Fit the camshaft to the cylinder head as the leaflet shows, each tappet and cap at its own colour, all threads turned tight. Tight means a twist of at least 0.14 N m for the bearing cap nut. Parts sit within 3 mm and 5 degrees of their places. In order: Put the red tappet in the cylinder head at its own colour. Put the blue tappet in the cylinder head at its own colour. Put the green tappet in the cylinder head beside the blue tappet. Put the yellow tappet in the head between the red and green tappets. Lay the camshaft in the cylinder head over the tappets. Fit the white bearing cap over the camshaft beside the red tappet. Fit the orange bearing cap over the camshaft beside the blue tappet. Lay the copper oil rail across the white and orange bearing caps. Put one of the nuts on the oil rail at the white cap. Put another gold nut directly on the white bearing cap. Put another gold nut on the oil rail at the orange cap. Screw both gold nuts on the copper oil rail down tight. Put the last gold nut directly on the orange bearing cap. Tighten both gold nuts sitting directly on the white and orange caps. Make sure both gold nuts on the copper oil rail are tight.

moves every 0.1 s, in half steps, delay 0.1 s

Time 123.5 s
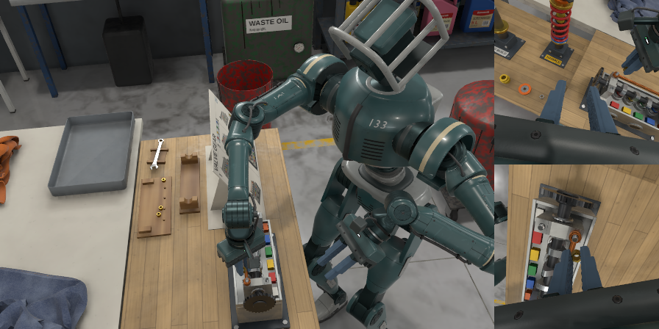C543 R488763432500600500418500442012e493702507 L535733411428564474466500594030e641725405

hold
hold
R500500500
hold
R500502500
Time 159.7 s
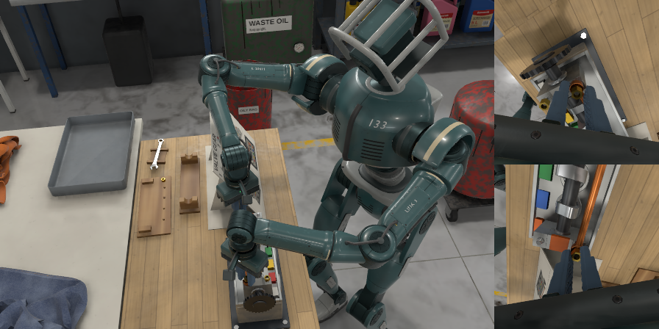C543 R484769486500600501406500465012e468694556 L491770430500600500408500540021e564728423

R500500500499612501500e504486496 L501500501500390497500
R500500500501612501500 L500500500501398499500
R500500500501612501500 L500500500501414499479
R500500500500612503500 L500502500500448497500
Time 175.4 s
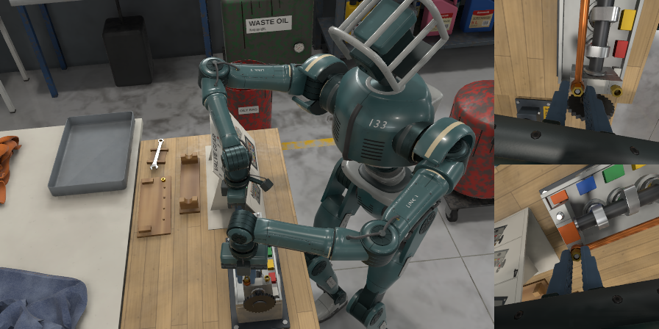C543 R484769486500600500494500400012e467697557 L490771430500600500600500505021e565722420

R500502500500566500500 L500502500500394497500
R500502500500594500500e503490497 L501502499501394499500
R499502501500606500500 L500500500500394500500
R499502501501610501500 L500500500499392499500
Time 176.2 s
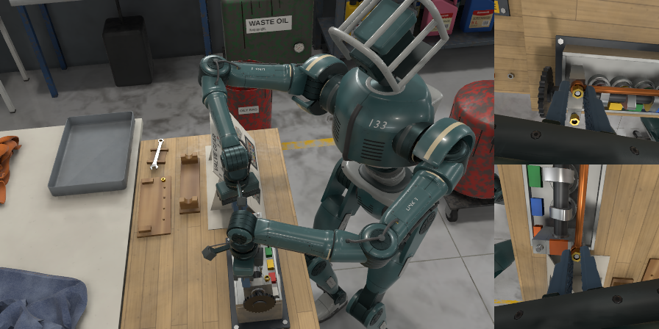C543 R484769486500600500402500481012e468694556 L490771430500600500485500599021e565725422

R500502503501610501500 L500500500500396497500
R500502503501610501500e504486496 L501500499500404497500
R500502503501610501500 L501500501500418500479
R501502501501610501500 L500502500500450500500
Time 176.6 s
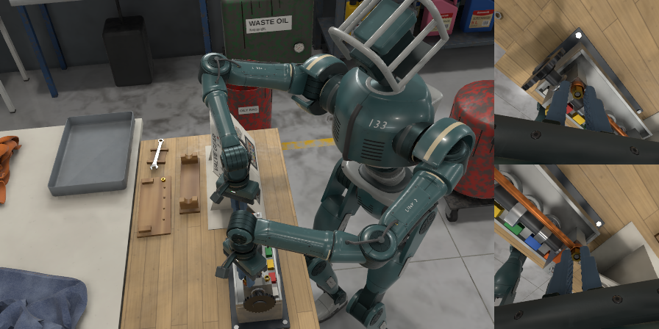C543 R484769486500600500414500550012e469692556 L491771430500600500427500568021e564726422

R501502501501608501500 L499500499500484500500
R501502501501598501500 L500500497500524500500
R501502501501586501500 L500500497499556501500
R501502501501574501500e504486496 L500500497499580501500
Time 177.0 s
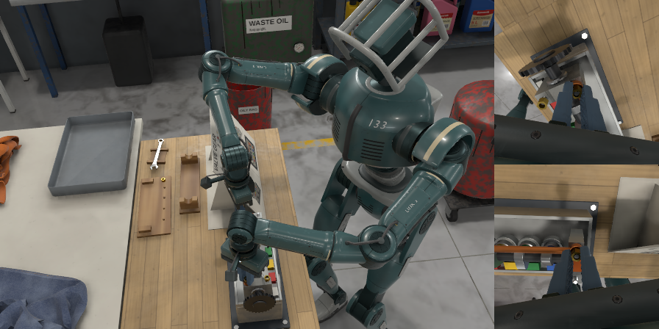C543 R484769486500600500473500596012e469690555 L490771430500600500418500557012e564727422

R499502501501562501500 L500500497499586501500
R499502501500536500500 L500500497500556503500
R499502501500514500500 L502500496501522501500
hold
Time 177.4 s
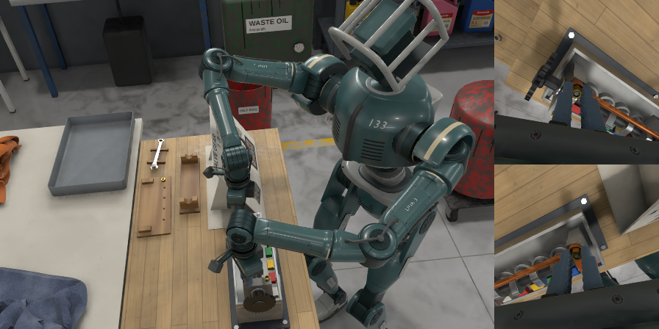C543 R484770486500600500514500599013e470689555 L490771430500600500456500590012e564725422

hold
R499502501503500500510 L502500496500538500500
R499502501503500500507 L500500497500572503500
L502500496500556503500
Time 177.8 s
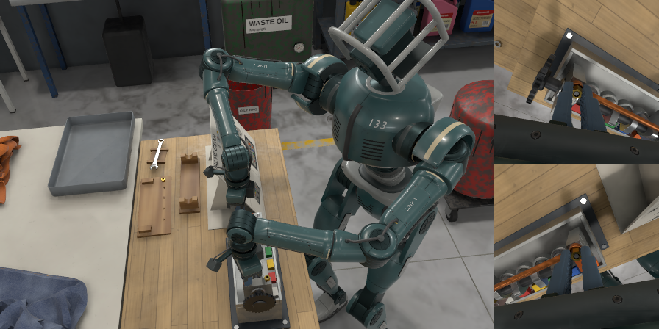C543 R484770486500600500515500599013e470689554 L490771430500600500468500595012e564725422

R500498500500500500500
hold
L502500496500502500500
R500500497
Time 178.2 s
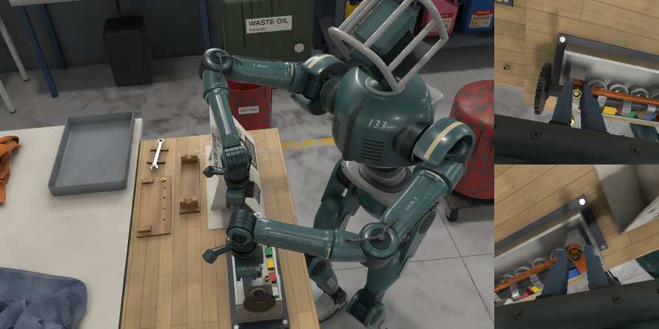C543 R484770487500600501515499599020e470689555 L490771430500600500491500600012e565724421

hold
hold
hold
R500476500 L502500496500534500500
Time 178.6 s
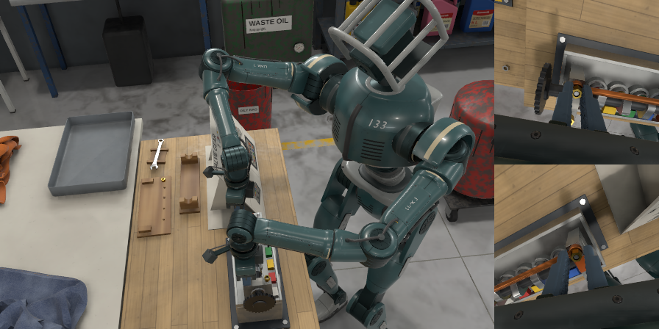C543 R484770486500600501515499599020e470689554 L490771430500600500492500600012e565724421

R493458501500502500520 L502500496500566500500
R459464506500516500500 L502500496500570503500
R419484511500530500500 L502500496500558503500
R399494513500538500500 L502500496500536500500
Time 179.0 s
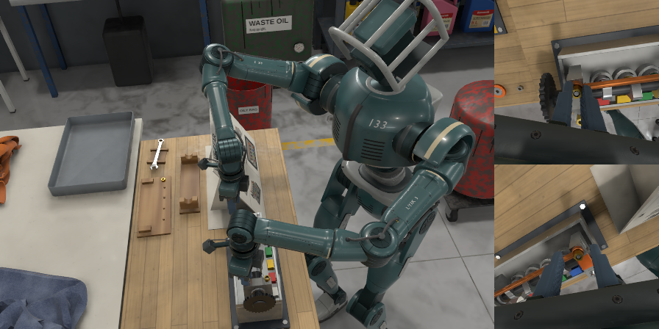C543 R475763488500600500526500596040e470687559 L490771430499600500535500594012e565723421

R396496516500538500500
R396494516500538500500
R395494514500538500500
R399494516500538503500e499504499
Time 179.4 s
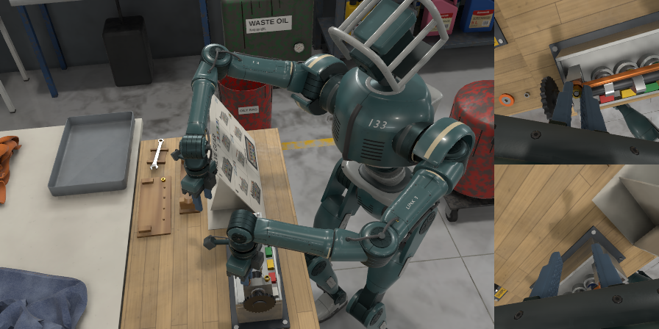C543 R455762491501600500550499587040e469689562 L490771430500600500539500592012e565723421

R402494521500538503500
R410492533501538501500
R415492544500538500500
R424492556499536501500
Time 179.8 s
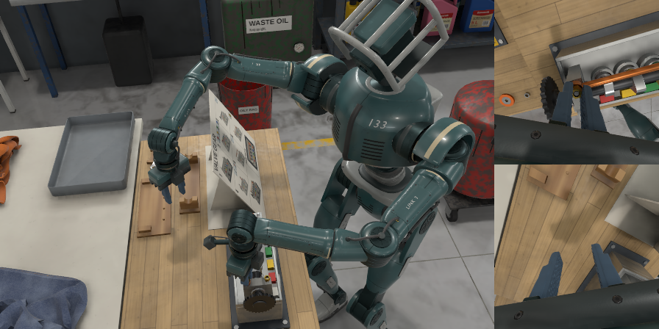C543 R435761498501600501572499569040e468691562 L490771430500600500540500592012e565723421

R430490569500538503500
R439490578501538501500
R443490582500538500500
R445492585500536500500
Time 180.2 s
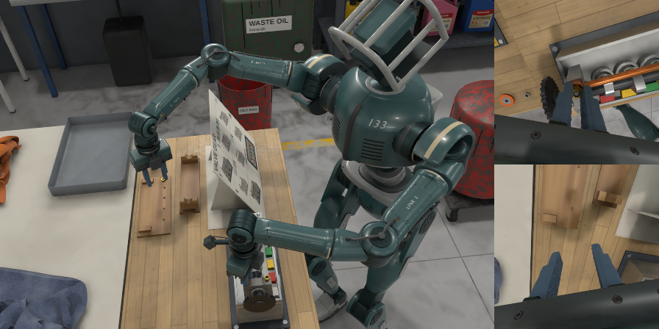C543 R419758516500600500590500543040e468693571 L490771430500600500540500592012e565723421

R447496586501538501500
R457508579501538501500
R464522575500538500500
R474540571500538500500
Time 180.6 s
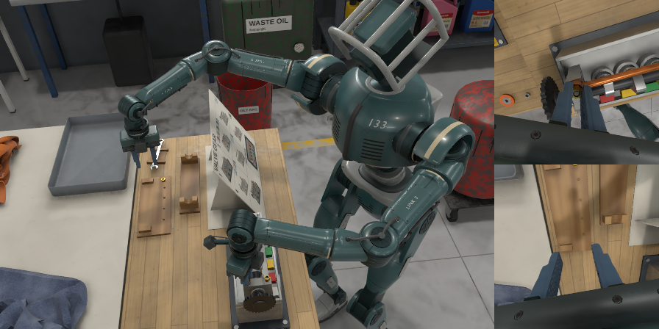C543 R410759532500600500598500519040e468695577 L490771430500600500540500592012e565723421

R484554567501538501500
R496568556501536501500e505534540
R503580552500538500500e505544540
R506588552500538500500
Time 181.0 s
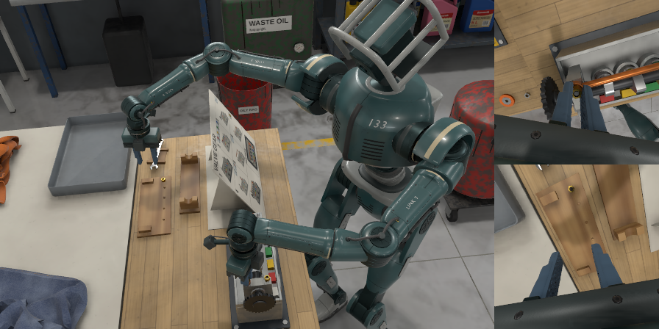C543 R408772546500600500600500491040e469700584 L490771430500600500540500592012e565723421

R509590553500538500500
R510590551500536500500
R509588550500536500500
R505574543500530500500
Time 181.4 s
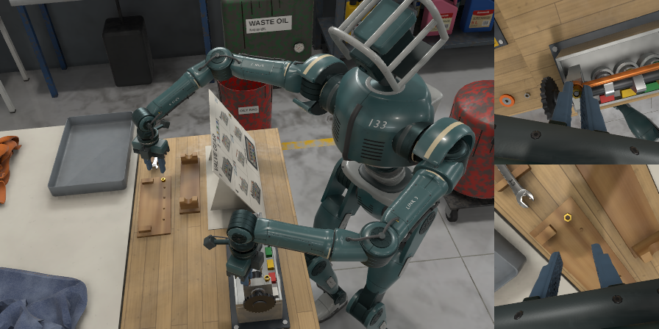C543 R410794559500600500592500460040e470710592 L490771430500600500540500592012e565723421

R503554530499522501500
R504528516499512501500
R503510506
hold
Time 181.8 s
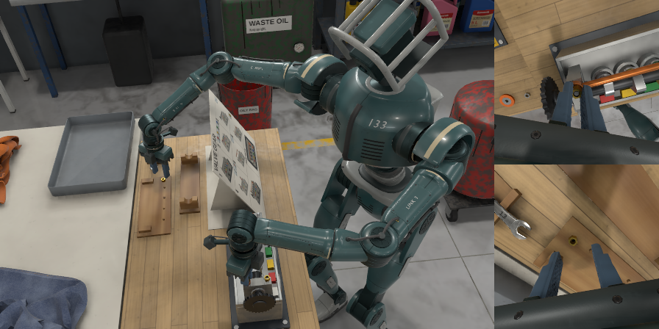C543 R410801563500600500587500451040e471713593 L490771430500600500540500592012e565723421

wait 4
R500498497
hold
hold
hold
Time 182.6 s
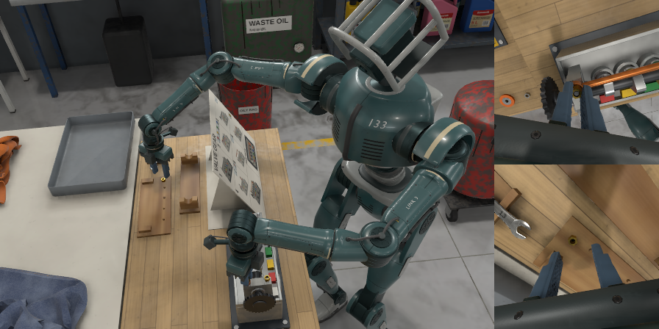C543 R410801563500600500587500451040e471713593 L490771430500600500540500592012e565723421

R498520507501508499481 L502500496500528500500
R498542513501512499500 L502500496500552500500
R500548511501508501500 L502500496499562501500
R500540503 L502500496499562501500
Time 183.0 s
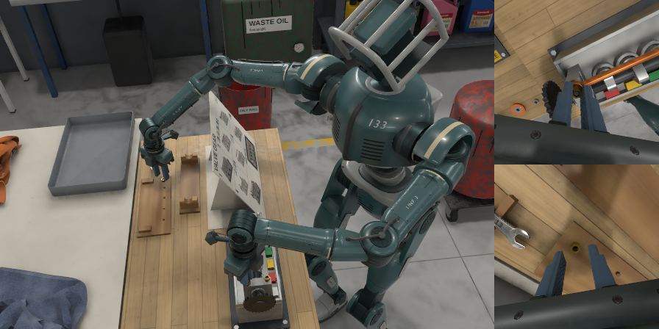C543 R410808565500600500584500446023e470717591 L491771430500600500563500577013e565723421

R500522500500502500500 L499500496500542500500
hold
hold
hold
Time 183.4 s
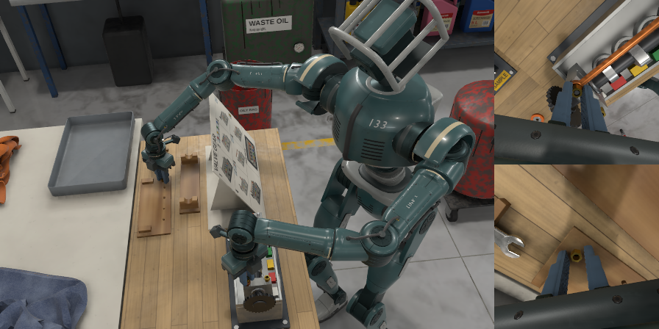C543 R410811565500600500584500445021e470718589 L491771430500600500575500566013e565722421

R500500500500500500478 L500500497500504500510
L499500499500504500509
hold
hold
hold
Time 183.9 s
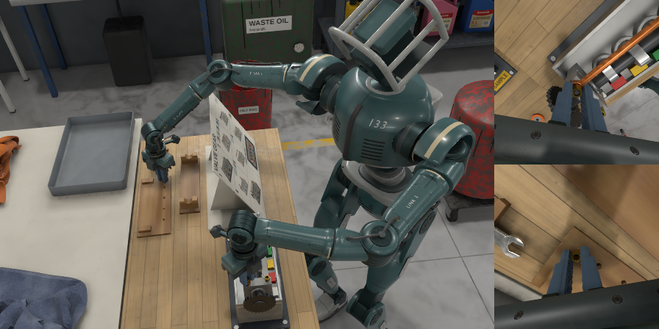C543 R410811565500600500584500445012e470718590 L491771430500600500575500566013e565722421

hold
L500498500
hold
hold
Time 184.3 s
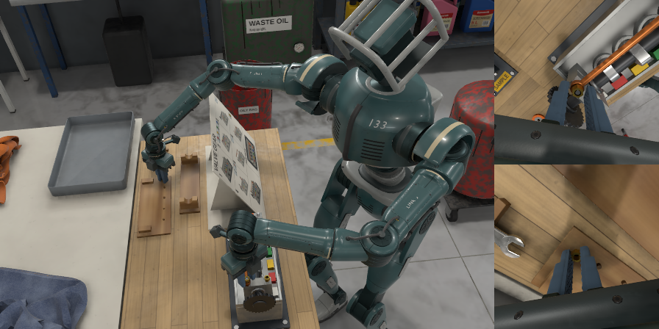C543 R410811565500600500584500445012e470718590 L491771430500600500576500565022e565722421

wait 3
R500502500
hold
hold
R500486500
R500466500500496500500 L500498500
R501432499500486500500 L500484500
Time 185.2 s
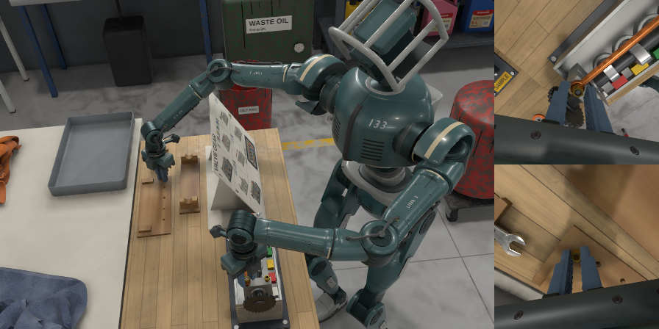C543 R410807565500600500584500446012e470716591 L491771430500600500576500565022e565722421

R506406497500474500500 L503472500499498501500
R507394496500466500500 L510480502499488501500e507500493
R506392494500464500500 L516494502500474500500e513510490
R504390493501464499500 L520502501501466499500
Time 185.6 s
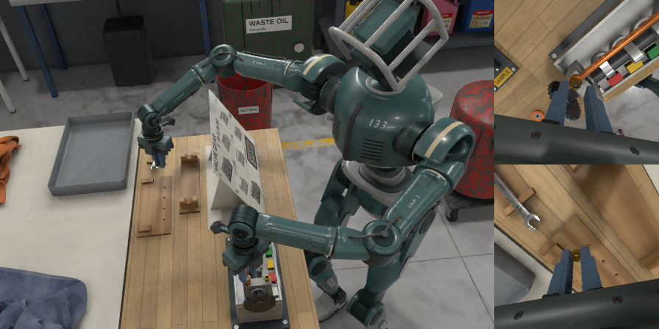C543 R411789564500600500593500464012e473710597 L492767430499600499572501569022e565721420

R506392494501464499500e509468516 L521502502501466499500
R507390496500464500500e512464516 L523500503500466500500
R509392495500466500500e510468510 L524500502499466499500
R509392492501466499500e506476503 L523502501500466497500
